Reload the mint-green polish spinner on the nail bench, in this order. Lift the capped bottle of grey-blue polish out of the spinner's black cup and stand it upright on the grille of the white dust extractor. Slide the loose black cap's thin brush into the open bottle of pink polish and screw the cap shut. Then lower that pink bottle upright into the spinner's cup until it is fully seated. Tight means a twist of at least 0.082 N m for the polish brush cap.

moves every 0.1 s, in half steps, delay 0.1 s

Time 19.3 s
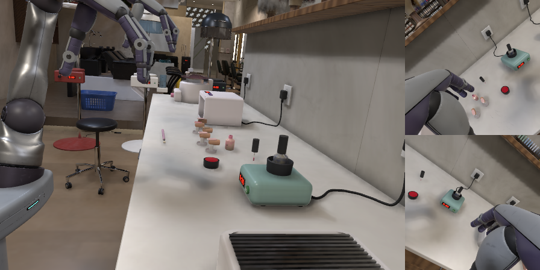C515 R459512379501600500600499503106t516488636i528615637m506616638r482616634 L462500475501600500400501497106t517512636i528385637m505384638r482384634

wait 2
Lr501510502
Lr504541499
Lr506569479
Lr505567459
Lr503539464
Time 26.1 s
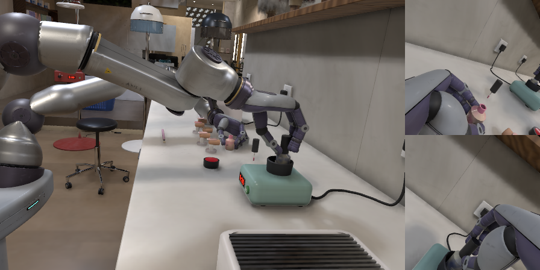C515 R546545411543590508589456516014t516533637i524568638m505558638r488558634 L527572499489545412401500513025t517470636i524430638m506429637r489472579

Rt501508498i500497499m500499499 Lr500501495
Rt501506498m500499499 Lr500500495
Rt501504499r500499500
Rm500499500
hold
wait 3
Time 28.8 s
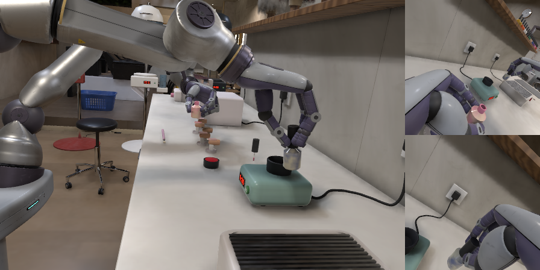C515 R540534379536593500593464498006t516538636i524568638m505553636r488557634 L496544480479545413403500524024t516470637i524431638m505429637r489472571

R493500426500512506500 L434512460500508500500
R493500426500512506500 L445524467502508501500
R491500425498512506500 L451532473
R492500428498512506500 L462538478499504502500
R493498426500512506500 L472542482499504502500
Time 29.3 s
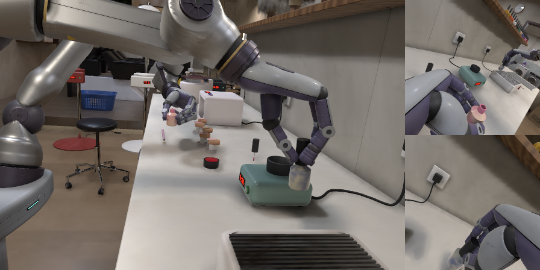C515 R537534359530595497595470488006t516538636i524568638m505553636r488556634 L480550470475546415404500529024t516470637i524431638m506429637r489472571

R493500426500512506500 L482544489500504500500
R490500427498512506500 L486542492
R492504430498512506500 L489542493
R493510434501510504500 L493538496
R494514443499506504500 L494534498
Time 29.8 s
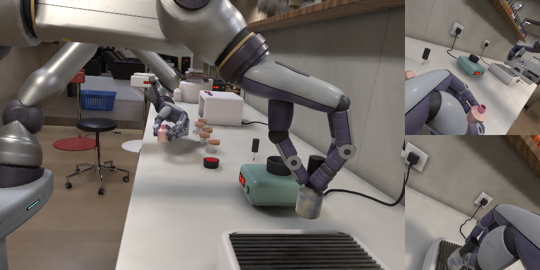C515 R534535339524597494594475477006t516538636i524568638m505553636r488556634 L475562467473545415405500531024t516470637i524431638m506429637r489472571

R495518449499504502500 L497532497
R495520457499504502500 L499532498
R493520463 L500530500
R496518476 L499526502
R496512482 L500520500
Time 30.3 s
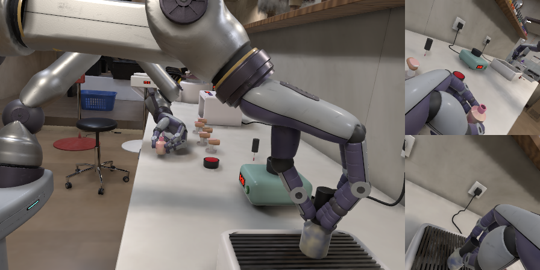C515 R533540327522597494594477474006t516538636i524568638m505553636r488556634 L474570467472545415405500531024t516470637i524431638m505429637r489472571

R500506494i499486495 L500512500
L500504500
hold
Rt504515495m500500501
hold
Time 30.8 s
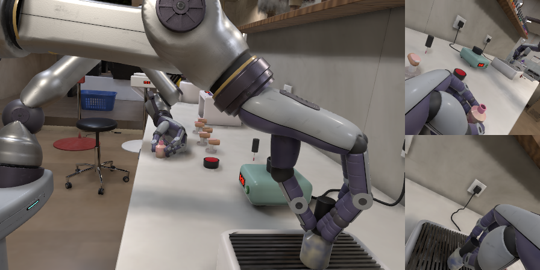C515 R533541325522597493594477474006t516538636i524568638m505553636r488556634 L474572467472545415405500531024t517470637i524431638m506429637r489472571

R500504500
R500508500
R501510498
R498510499
R500510500
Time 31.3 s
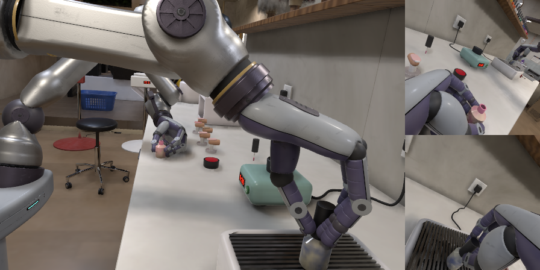C515 R533543325522597493594477474006t517538636i524568638m506553637r488556634 L474572467472545415405500531024t517470637i524431638m505429637r489472571

R500508500
R500512500
R500510500
R500500500
hold
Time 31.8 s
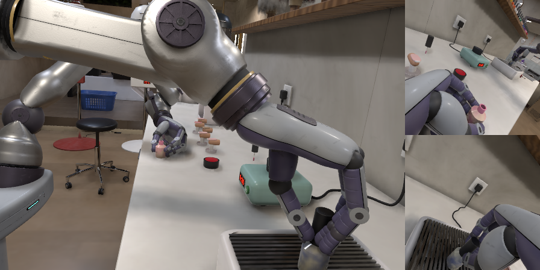C515 R533545325523597493594476474006t517538636i524568638m506553637r488556634 L474572467472545415405500531024t517470637i524431638m505429637r489472571

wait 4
Rt502513496i499487496
R500504500t501506499i500494499
Rt500499500i500501500
Rm500501500r500501500
Rt500499500i500501500m500502500r500502500
R502500501t500498500i500502500m500504500r500503500
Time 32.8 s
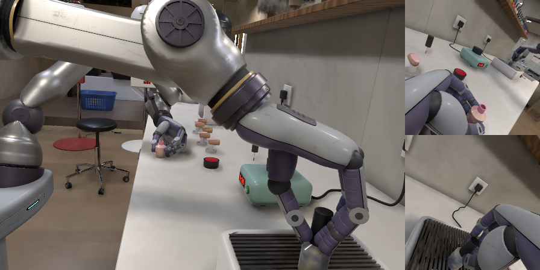C515 R532545325523597493594477474009t516536636i524570638m505554637r488556634 L474572467472545415405500531024t517470637i524431638m505429637r489472571

R500484500t501496500i500504500m500505501r500505500
R498464501t501490500i501509499m500515500r499515500
R493442502t500486500i501513500m500518500r498520500
R492432508t500485500i501515500m500519500r498520500
R486436536501496498500t500491500i501508500m500516500r499513499 Lm500506498
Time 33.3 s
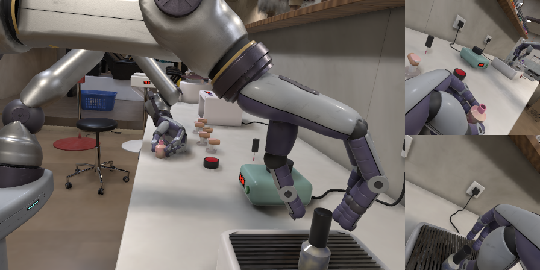C515 R532536325523597494594476474036t516524637i525582638m506572638r486575634 L474572467472545415405500531024t517470637i524431638m505429637r489472571

R485450566501492496500i500502500
R490476586499490496500i500497500
R501502599500490494500r500501500
R506512605502488494500
R506514605502488494500
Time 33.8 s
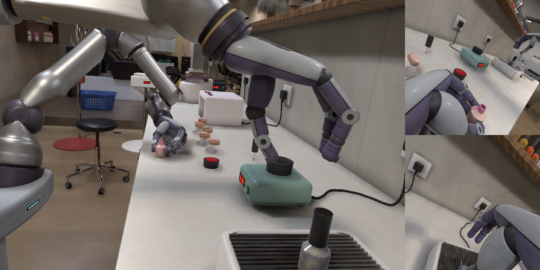C515 R530528347527596495594472482051t517518636i526585638m505585638r485585633 L474572467472545415405500531024t517470637i524431638m506429637r489472571

R506514605502488494500
R506514605502488494500
R508514603500488494500
R508516603500488494500
R506516605502486494500
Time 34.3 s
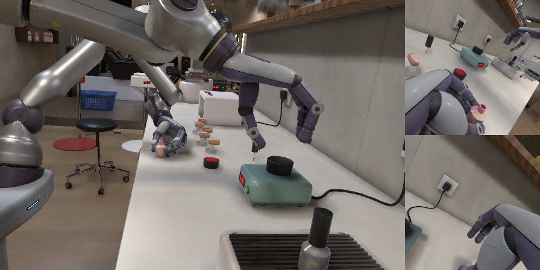C515 R532532378533594499594467493051t517518636i526585638m505585638r485585634 L474572467472545415405500531024t517470637i524431638m505429637r489472571

R506516603502486494500
R506516603502488494500
R506518603502488494500
R506518603502488492500
R508520601502488492500
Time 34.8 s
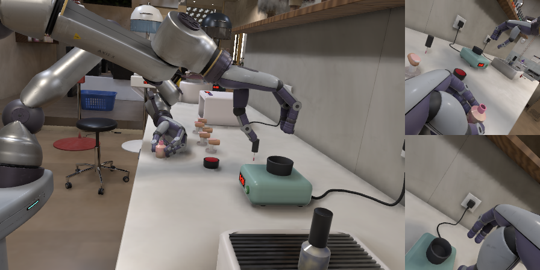C515 R534536404538593503593462503051t517518636i526585638m506585638r485585634 L474572467472545415405500531024t517470637i524431638m506429637r489472571

R508520603502486494500
R507520601500488494500
R507520601500488494500
R508522601502488494500
R508524603502486494500
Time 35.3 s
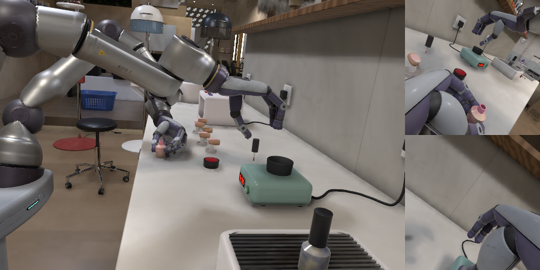C515 R536542435543590509589457515051t517518636i526585638m505585638r485585634 L474572467472545415405500531024t517470637i524430638m505429637r489472571

R507524601502488492500
R508524601500488492500
R507522601500488494500
R507520593502488494500
R506518578502490494500
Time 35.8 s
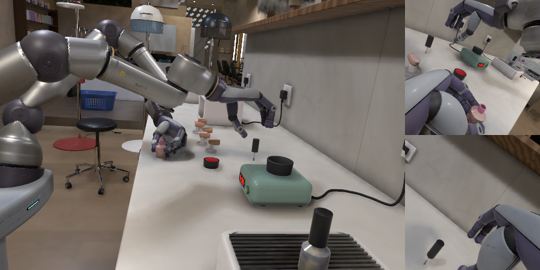C515 R538548460546588513585452524051t517518636i526585638m505585638r485585634 L474572467472545415405500531024t517470637i524430638m506429637r489472571

R506514557501492496500
R504508540
R503502519501498498500
hold
hold
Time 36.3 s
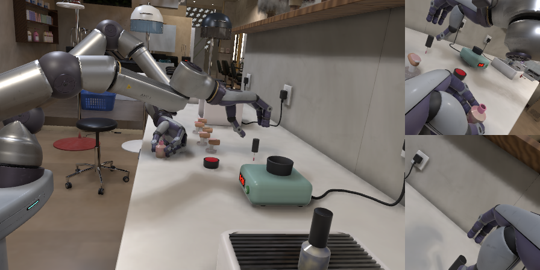C515 R539551472547587516582450528051t517518636i526585638m506585638r485585634 L474572467472545415405500531024t517470637i524430638m506429637r489472571

hold
R506510500t500503500i500497500m500498500r500498500
R515522500t500502500i500499500m500499500r500496500
R518532501t500507500i500496500m500498500
R518536501500502500500t500503500m500497500
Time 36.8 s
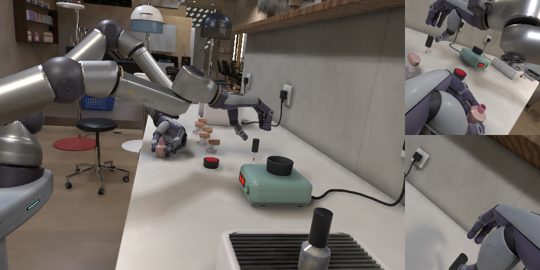C515 R541555472547587516582450528046t517521637i525583638m506583638r485582634 L474572467472545415405500531024t517470637i524430638m505429637r489472571

R512540501t500505500i500496500m500498500
R506536500t500499500i500499500
R502528499t500499500m500499500
R502526501i500501500
R500514500
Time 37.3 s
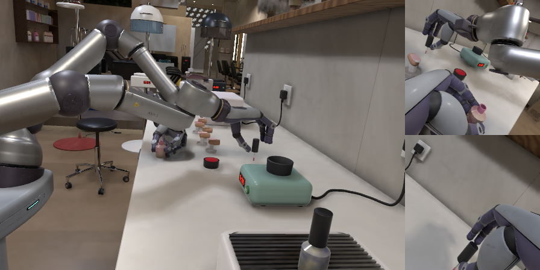C515 R543563472547587515582450527041t517523637i525580638m506581637r485581634 L474572467472545415405500531024t517470637i524430638m505429637r489472571

R500504500
hold
hold
R496500501t500502500i500497500m500498500r500498500
R493500502t500504500i499495500m500496500r500495500
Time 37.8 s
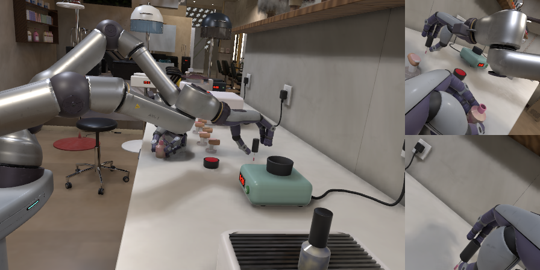C515 R543564472547587516582450527041t517522637i525580638m505580637r486581634 L474572467472545415405500531024t517470637i524430638m506429637r489472571

Rt500504500i499495500m500496500
Rt500504500i499494500m500496500r500496500
Rt500503500i499494500m500496500r500496500
Rt500503500i499494500m500496500r500496500
Rt500504500i499494500m500496500r500496500
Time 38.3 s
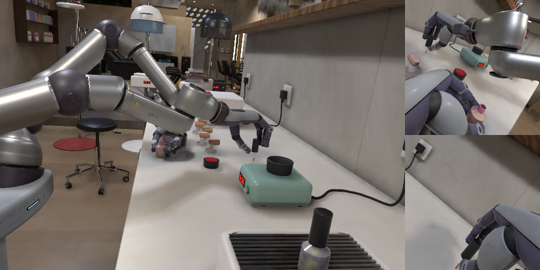C515 R542564472547587516582450527028t517528637i524571638m506574637r486574634 L474572467472545415405500531024t517470637i524430638m505429637r489472571

Rt500504500i499494500m500496500r500496500
Rt500504500i499494500m500496500r500496500
Rt500504500i499494499m500496500r500496500
Rt499504500i499494499m500496500r500496500
Rt499504500i500495500m500496500r500496500
